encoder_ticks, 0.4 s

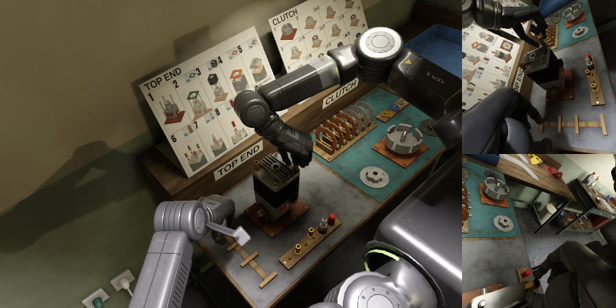R joints 102 3 -105 78 121 -112 -154, 387 -33 1085, 0 0 -100, -69 -72 0, 10, tips 15 29 125, 15 65 125, 7 43 74, -10 40 66, -21 40 59. L joints 104 81 -102 129 102 -54 -16, 339 238 1091, 0 0 -100, -50 87 0, 13, tips 15 -27 124, 15 -67 126, 7 -43 74, -10 -40 66, -21 -39 60. Torso joints 392. Base. Camera -42 435 1787, 58 -37 -72, -62 -78 -10
3206,2088,850,2932,3420,770,300,10,15,29,125,15,65,125,7,43,74,-10,40,66,-21,40,59,3233,2968,885,3511,3212,1433,1870,13,15,-27,124,15,-67,126,7,-43,74,-10,-40,66,-21,-39,60,392,0,0,2048

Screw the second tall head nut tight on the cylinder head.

3205,2088,851,2931,3424,771,308,2,15,35,125,15,60,125,6,43,74,-10,40,66,-21,40,58,3233,2968,885,3511,3212,1433,1871,13,15,-28,124,15,-66,126,7,-43,75,-10,-40,66,-21,-39,60,392,0,0,2048
